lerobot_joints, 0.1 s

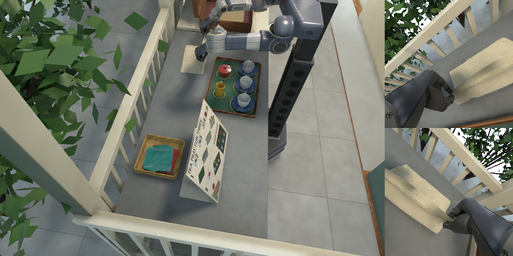R joints 67 51 -88 100 39 -69 24, 495 -244 104, -9 -1 -100, 99 13 -10, 0, tips 16 41 126, 18 53 126, 6 45 63, -10 43 56, -22 41 51. L joints 9 88 -117 92 52 -69 107, 481 9 103, -9 0 -100, -98 -15 9, 0, tips 15 -40 123, 17 -55 124, 7 -45 63, -10 -43 56, -22 -42 51. Torso joints 637. Base. Camera 288 1349 1270, 11 -56 -82, -98 -19 0
{"right_j1.pos": 66.7, "right_j2.pos": 50.6, "right_j3.pos": -87.6, "right_j4.pos": 100.2, "right_j5.pos": 39.0, "right_j6.pos": -69.0, "right_j7.pos": 23.5, "right_grip.pos": 0, "right_thumb_x.pos": 15.7, "right_thumb_y.pos": 41.2, "right_thumb_z.pos": 125.9, "right_index_x.pos": 18.4, "right_index_y.pos": 53.1, "right_index_z.pos": 126.3, "right_middle_x.pos": 6.4, "right_middle_y.pos": 44.8, "right_middle_z.pos": 62.8, "right_ring_x.pos": -10.0, "right_ring_y.pos": 43.2, "right_ring_z.pos": 55.8, "right_little_x.pos": -21.7, "right_little_y.pos": 41.5, "right_little_z.pos": 50.8, "left_j1.pos": 9.5, "left_j2.pos": 87.8, "left_j3.pos": -116.9, "left_j4.pos": 92.0, "left_j5.pos": 51.8, "left_j6.pos": -69.3, "left_j7.pos": 106.8, "left_grip.pos": 0, "left_thumb_x.pos": 15.0, "left_thumb_y.pos": -39.8, "left_thumb_z.pos": 123.0, "left_index_x.pos": 16.8, "left_index_y.pos": -54.9, "left_index_z.pos": 124.1, "left_middle_x.pos": 6.8, "left_middle_y.pos": -45.0, "left_middle_z.pos": 62.9, "left_ring_x.pos": -9.9, "left_ring_y.pos": -43.0, "left_ring_z.pos": 55.9, "left_little_x.pos": -21.6, "left_little_y.pos": -41.9, "left_little_z.pos": 50.8, "t1.pos": 637.2, "forward.pos": 0.0, "left.pos": 0.0, "turn_left.pos": 0.0}

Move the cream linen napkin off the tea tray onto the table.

{"right_j1.pos": 62.5, "right_j2.pos": 51.6, "right_j3.pos": -86.7, "right_j4.pos": 94.9, "right_j5.pos": 39.8, "right_j6.pos": -67.4, "right_j7.pos": 24.1, "right_grip.pos": 0, "right_thumb_x.pos": 16.2, "right_thumb_y.pos": 56.7, "right_thumb_z.pos": 120.6, "right_index_x.pos": 19.4, "right_index_y.pos": 38.5, "right_index_z.pos": 120.8, "right_middle_x.pos": 6.4, "right_middle_y.pos": 44.3, "right_middle_z.pos": 63.2, "right_ring_x.pos": -10.1, "right_ring_y.pos": 42.8, "right_ring_z.pos": 55.8, "right_little_x.pos": -21.3, "right_little_y.pos": 41.3, "right_little_z.pos": 51.0, "left_j1.pos": 9.4, "left_j2.pos": 86.3, "left_j3.pos": -117.3, "left_j4.pos": 88.3, "left_j5.pos": 52.2, "left_j6.pos": -66.9, "left_j7.pos": 103.9, "left_grip.pos": 0, "left_thumb_x.pos": 16.1, "left_thumb_y.pos": -45.9, "left_thumb_z.pos": 121.0, "left_index_x.pos": 17.6, "left_index_y.pos": -49.4, "left_index_z.pos": 122.1, "left_middle_x.pos": 6.8, "left_middle_y.pos": -45.0, "left_middle_z.pos": 62.8, "left_ring_x.pos": -10.3, "left_ring_y.pos": -42.9, "left_ring_z.pos": 56.4, "left_little_x.pos": -21.2, "left_little_y.pos": -41.9, "left_little_z.pos": 50.7, "t1.pos": 636.8, "forward.pos": 0.0, "left.pos": 0.0, "turn_left.pos": 0.0}
